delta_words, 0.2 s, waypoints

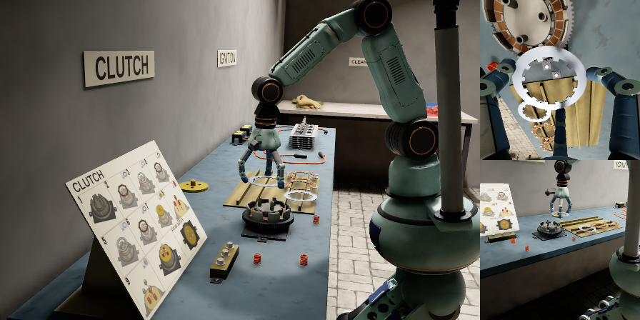R 76 368 1301, 0 100 2, -64 -2 77, 99, tips 0 -74 146, 43 25 147, -42 25 147. Base. Camera 476, 1 24 97, 100 -3 0

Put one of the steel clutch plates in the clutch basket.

R right 3 down 6 near 77 cw 7 close 15t500504502i497496500m503497500 B499500500
